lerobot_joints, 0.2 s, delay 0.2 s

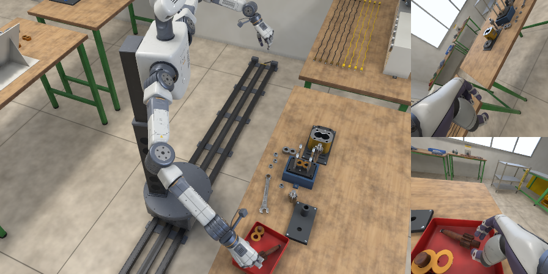R joints 42 74 -65 46 125 -26 -1, 533 -720 60, 30 31 -90, 72 -69 0, 26, tips 14 26 125, 24 67 125, 7 67 126, -10 40 66, -22 39 59. L joints 33 97 -43 108 104 -40 -35, 479 465 217, 15 15 -98, -78 62 -2, 19, tips 15 -23 124, 15 -71 125, 7 -44 74, -10 -41 66, -21 -40 59. Torso joints 815. Base. Camera 497 -1351 1372, -14 67 -73, 98 18 -3
{"right_j1.pos": 41.7, "right_j2.pos": 74.0, "right_j3.pos": -64.8, "right_j4.pos": 46.5, "right_j5.pos": 125.3, "right_j6.pos": -26.3, "right_j7.pos": -0.6, "right_grip.pos": 28, "right_thumb_x.pos": 14.5, "right_thumb_y.pos": 25.8, "right_thumb_z.pos": 124.7, "right_index_x.pos": 23.6, "right_index_y.pos": 67.1, "right_index_z.pos": 125.0, "right_middle_x.pos": 6.6, "right_middle_y.pos": 67.5, "right_middle_z.pos": 125.5, "right_ring_x.pos": -10.0, "right_ring_y.pos": 40.0, "right_ring_z.pos": 65.5, "right_little_x.pos": -21.7, "right_little_y.pos": 39.0, "right_little_z.pos": 59.3, "left_j1.pos": 33.4, "left_j2.pos": 97.2, "left_j3.pos": -43.1, "left_j4.pos": 107.7, "left_j5.pos": 103.5, "left_j6.pos": -40.2, "left_j7.pos": -35.0, "left_grip.pos": 20, "left_thumb_x.pos": 14.7, "left_thumb_y.pos": -23.2, "left_thumb_z.pos": 124.2, "left_index_x.pos": 15.0, "left_index_y.pos": -70.7, "left_index_z.pos": 125.4, "left_middle_x.pos": 6.6, "left_middle_y.pos": -43.8, "left_middle_z.pos": 74.2, "left_ring_x.pos": -9.6, "left_ring_y.pos": -40.5, "left_ring_z.pos": 65.7, "left_little_x.pos": -21.0, "left_little_y.pos": -39.5, "left_little_z.pos": 59.2, "t1.pos": 815.3, "forward.pos": 0.0, "left.pos": 0.0, "turn_left.pos": 0.0}

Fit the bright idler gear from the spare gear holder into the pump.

{"right_j1.pos": 54.1, "right_j2.pos": 78.5, "right_j3.pos": -73.4, "right_j4.pos": 64.9, "right_j5.pos": 92.9, "right_j6.pos": -28.1, "right_j7.pos": 26.9, "right_grip.pos": 28, "right_thumb_x.pos": 14.7, "right_thumb_y.pos": 25.8, "right_thumb_z.pos": 124.7, "right_index_x.pos": 23.6, "right_index_y.pos": 67.1, "right_index_z.pos": 125.0, "right_middle_x.pos": 6.6, "right_middle_y.pos": 68.3, "right_middle_z.pos": 125.4, "right_ring_x.pos": -10.1, "right_ring_y.pos": 40.1, "right_ring_z.pos": 65.7, "right_little_x.pos": -21.5, "right_little_y.pos": 39.0, "right_little_z.pos": 59.3, "left_j1.pos": 33.4, "left_j2.pos": 97.0, "left_j3.pos": -43.0, "left_j4.pos": 107.6, "left_j5.pos": 103.4, "left_j6.pos": -40.4, "left_j7.pos": -34.8, "left_grip.pos": 20, "left_thumb_x.pos": 14.9, "left_thumb_y.pos": -23.7, "left_thumb_z.pos": 124.2, "left_index_x.pos": 15.0, "left_index_y.pos": -70.5, "left_index_z.pos": 125.4, "left_middle_x.pos": 6.6, "left_middle_y.pos": -43.9, "left_middle_z.pos": 74.4, "left_ring_x.pos": -9.6, "left_ring_y.pos": -40.5, "left_ring_z.pos": 65.7, "left_little_x.pos": -21.7, "left_little_y.pos": -39.5, "left_little_z.pos": 59.1, "t1.pos": 815.3, "forward.pos": 0.0, "left.pos": 0.0, "turn_left.pos": 0.0}
